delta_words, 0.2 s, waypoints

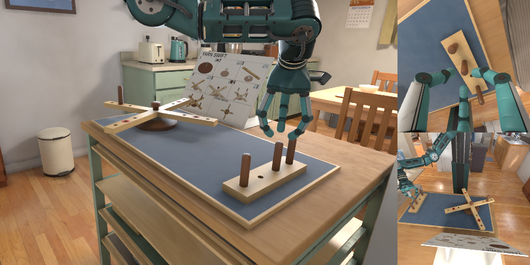R 200 200 593, 0 100 1, -27 0 -96, 37, tips 0 -27 153, 23 13 152, -23 14 152. Base. Camera 332, 1 34 94, 100 -4 0

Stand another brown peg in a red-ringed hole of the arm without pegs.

R down 13 near 1 tipaway 0 open 1i501501499m500500500 B500500500
